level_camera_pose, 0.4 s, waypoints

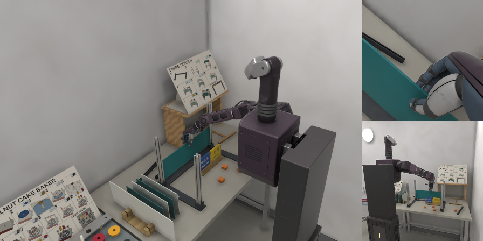R -34 997 1468, -14 98 -14, -86 -5 51, 13, tips 13 27 104, 18 53 105, 4 53 105, -10 53 102, -23 55 92. Base. Camera 1157, -3 50 87, 100 7 0
R491749617486598486414495551013t500500500i500500500m500500500r500500500l500500500 B500500500

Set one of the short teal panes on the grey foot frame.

R493737610489598485409495540012m500499500r500499500l500499500
